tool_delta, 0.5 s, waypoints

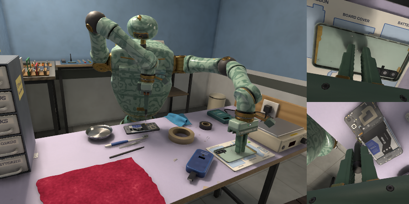R -18 319 820, -1 100 -1, -5 -1 -100, 11. L 354 396 608, 4 99 -11, -88 -2 -47, 12. Base. Camera 419, 2 34 94, 100 -5 0

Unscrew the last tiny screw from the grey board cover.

R500500500500500500489 L501500486 B500500500
